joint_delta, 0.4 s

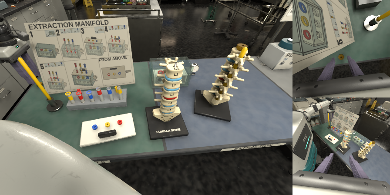R joints 150 73 -107 122 -37 71 -20, 324 -144 344, 19 69 -70, 97 -26 1, 65. L joints 49 83 -33 45 -105 97 -96, 310 759 52, 0 0 -100, -82 -58 0, 51. Torso joints 373. Base. Head 30 46. Camera 139 40 443, 60 35 -72, 50 -87 0

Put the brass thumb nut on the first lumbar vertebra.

R500500500500500500500500 L445496489495543448502500 B500500500
